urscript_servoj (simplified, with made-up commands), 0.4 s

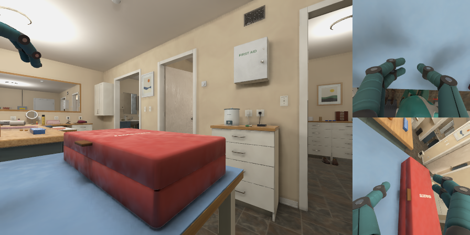R joints 148 5 -86 83 -124 93 -39, 497 240 247, 89 6 -45, 41 -53 75, 89, tips 0 -54 145, 12 53 147, -12 53 147. L joints 119 121 -74 119 -67 101 -25, 353 434 198, -1 0 -100, 60 -80 -1, 24, tips 0 21 146, 12 -20 147, -12 -20 146. Torso joints 373. Base. Head -12 0. Camera 182 -19 169, 98 -21 0, -21 -98 0
right: servoj([2.5901, 0.0955, -1.5050, 1.4416, -2.1611, 1.6161, -0.6893])
right: rq_move(74)
right: set_thumb([0.000, -0.054, 0.145])
right: set_index([0.012, 0.053, 0.147])
right: set_middle([-0.012, 0.053, 0.147])
left: servoj([2.0799, 2.1108, -1.2838, 2.0761, -1.1649, 1.7570, -0.4406])
left: rq_move(207)
left: set_thumb([0.000, 0.021, 0.146])
left: set_index([0.012, -0.020, 0.147])
left: set_middle([-0.012, -0.020, 0.146])
set_torso([0.373])
set_base([0.000, 0.000, 0.0000])
set_head([-0.2089, 0.0020])

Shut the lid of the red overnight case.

right: servoj([2.5969, 0.1043, -1.4692, 1.4225, -2.1378, 1.6046, -0.6945])
right: rq_move(73)
right: set_thumb([0.000, -0.055, 0.145])
left: rq_move(206)
left: set_thumb([0.000, 0.022, 0.146])
left: set_index([0.012, -0.020, 0.146])
left: set_middle([-0.012, -0.020, 0.147])
